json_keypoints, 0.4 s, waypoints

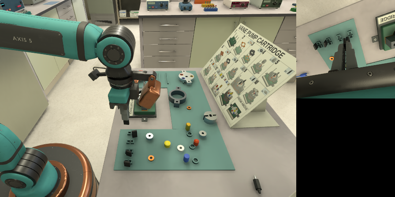R 531 -7 108, 0 -1 -100, 11 99 -1, 4. Camera 609 -406 496, -1 78 -63, 100 0 -1
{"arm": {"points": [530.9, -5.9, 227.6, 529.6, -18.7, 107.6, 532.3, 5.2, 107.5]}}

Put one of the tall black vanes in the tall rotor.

{"arm": {"points": [597.0, 137.7, 304.2, 596.8, 128.0, 184.1, 597.1, 148.3, 184.2]}}
